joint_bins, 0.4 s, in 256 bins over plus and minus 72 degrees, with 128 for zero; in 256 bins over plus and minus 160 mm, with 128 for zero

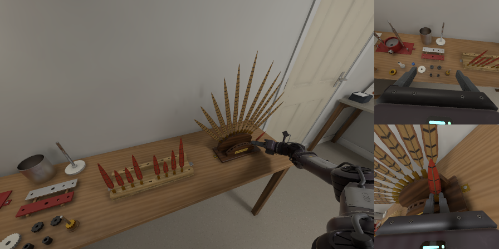R joints 42 67 -80 37 20 50 -47, 579 -631 63, 87 32 -39, 0 -77 -64, 11. L joints 118 117 -79 138 -81 2 112, 387 417 327, 71 0 -70, 0 -100 0, 100. Torso joints 698. Base. Head -20 35. Camera 135 -31 646, 77 -28 -58, -34 -94 0

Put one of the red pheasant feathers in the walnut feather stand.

127 128 131 128 126 129 125 60 128 128 128 128 128 128 128 233 128 128 128 128 128 128
